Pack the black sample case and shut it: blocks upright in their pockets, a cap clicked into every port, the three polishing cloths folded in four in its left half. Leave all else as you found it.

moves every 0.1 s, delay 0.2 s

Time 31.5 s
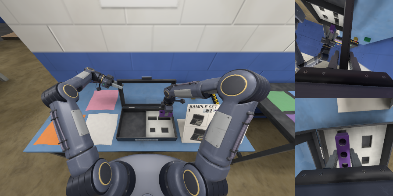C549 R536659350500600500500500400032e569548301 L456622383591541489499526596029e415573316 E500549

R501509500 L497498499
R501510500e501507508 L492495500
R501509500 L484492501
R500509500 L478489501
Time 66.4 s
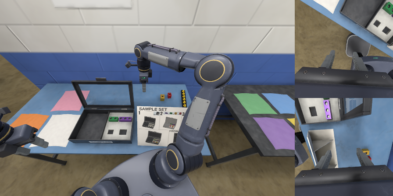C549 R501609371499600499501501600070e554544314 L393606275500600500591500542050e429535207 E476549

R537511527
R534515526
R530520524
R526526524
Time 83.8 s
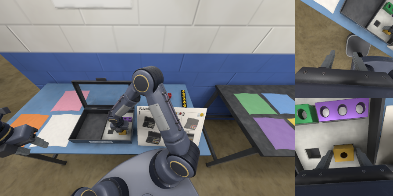C549 R456677322500600500600500499066e503555319 L393606275500600500591500542050e429535207 E476549

R501479500
R501473500500500500489
R500466501
R499462503
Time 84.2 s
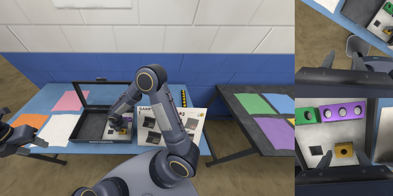C549 R456670322500600500600500499066e508551317 L393606275500600500591500542050e429535207 E476549

R499460504
R498455505
R498454505
R498451505
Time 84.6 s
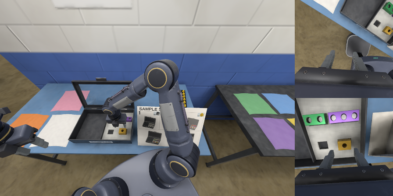C549 R455653324500600501600500499055e517545313 L393606275500600500591500542050e429535207 E476549

R500453507
R504456510
R510460514e519495498
R515465518
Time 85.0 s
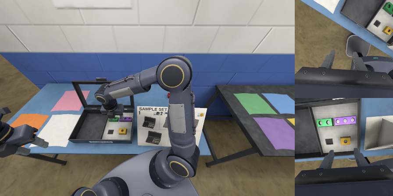C549 R454633327500600500600500499055e525540309 L393606275500600500591500542050e429535207 E476549

R521469523500499500500
R526473526
R529475528500499500500
R531476529500499500500
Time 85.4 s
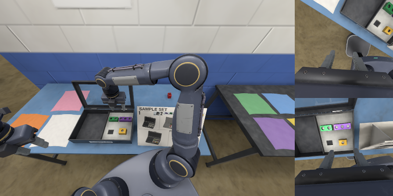C549 R462618336500600500600500500055e534539308 L393606275500600500591500542050e429535207 E476549

R532477530500499500500
R532479530500499500500
R533483530
R534488529500499499500
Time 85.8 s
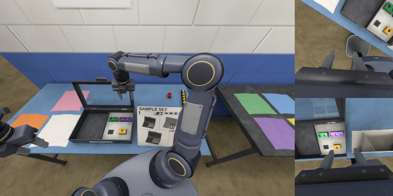C549 R474608348499600500600501501055e541538307 L393606275500600500591500542050e429535207 E476549

R536494529
R538499528
R538504527
R539507528
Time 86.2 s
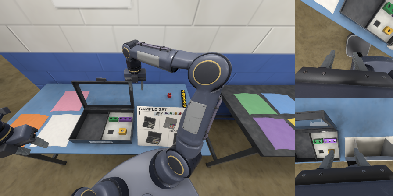C549 R489604362500600500600500502055e546539307 L393606275500600500591500542050e429535207 E476549

R539508528
R538508527
R539509527
R540509527
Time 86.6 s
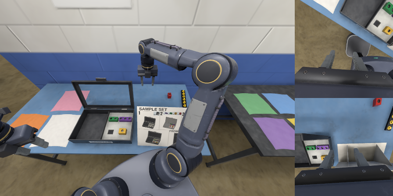C549 R506607374500600500600500502055e550540310 L393606275500600500591500542050e429535207 E476549

R540509528
R538509527
R537512526
R535516525
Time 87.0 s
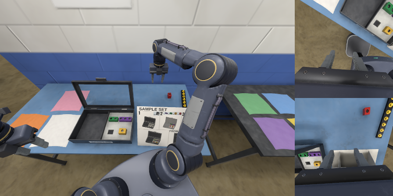C549 R523611386500600500600500502055e552544315 L393606275500600500591500542050e429535207 E476549

R532521524
R529526522
R526531521
R524535520
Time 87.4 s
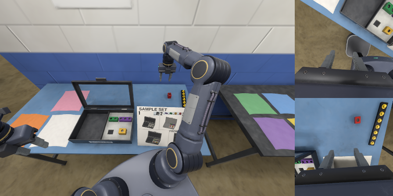C549 R537619397500600500600500502055e554550323 L393606275500600500591500542050e429535207 E476549

R523536519
R522536518
R521538518
R518537516
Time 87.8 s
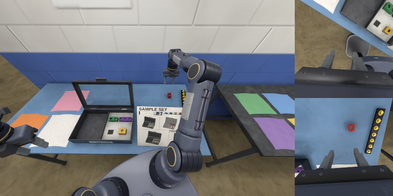C549 R548635406500600500600500502055e556559332 L393606275500600500591500542050e429535207 E476549

R514535512e508525516
R511534510e507523514
R508532507
R504530504
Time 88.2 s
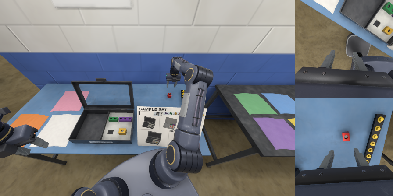C549 R555651413500600499600500502055e558570339 L393606275500600500591500542050e429534207 E476549

R502526502
R501521501
R501515500
R500510499
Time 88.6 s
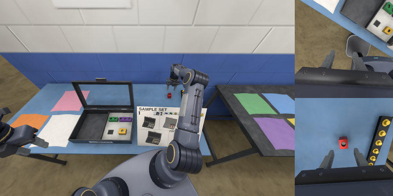C549 R557664415500600500600500502055e559577343 L393606275500600500591500542050e429535207 E476549

R500504500
R500501499
hold
hold
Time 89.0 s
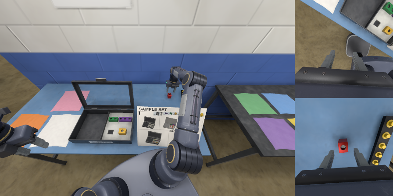C549 R557668416500600500600500502055e559578344 L393606275500600500591500542050e429535207 E476549

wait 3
R499499499
hold
hold
R499502498500500501495
R499505499
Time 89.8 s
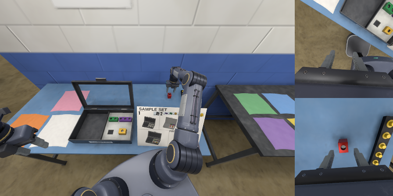C549 R557668416500600500600500502055e559578344 L393606275500600500591500542050e429535207 E476549

R499510499
R499514499
R500515499
R500514499
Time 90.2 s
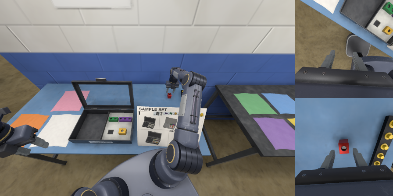C549 R556672415499600500600501502050e559580345 L393606275500600500591500542050e429535207 E476549

R500512500
R500510500
R500507499
R499504498
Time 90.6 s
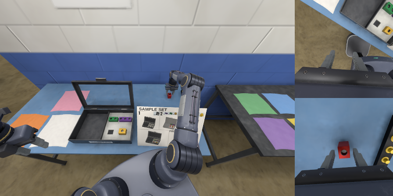C549 R556678416499600500600501502050e559584346 L393606275500600500591500542050e429535207 E476549

R499501499
hold
R500499499
hold
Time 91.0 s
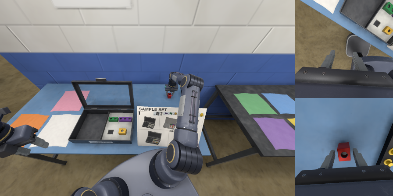C549 R556680416499600500600501502050e559584346 L393606275500600500591500542050e429535207 E476549

R500499499500499500460
R500499499500499500460
R500499499501500500460
hold
R500499499500500500460
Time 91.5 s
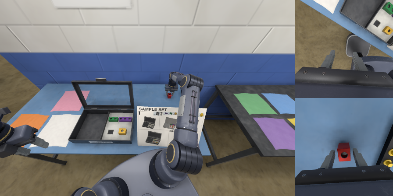C549 R556680416499600500600501503049e559584346 L393606275500600500591500542050e429535207 E476549

R500499499500500500468
hold
hold
hold
hold
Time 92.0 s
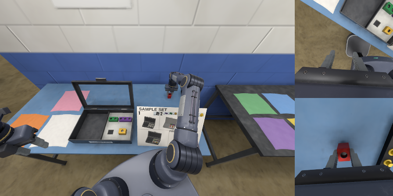C549 R556680416499600500600501503032e559584346 L393606275500600500591500542050e429535207 E476549

R500496499
R500492499
R500487499
R499483498
R498476497
R497470496500499500500
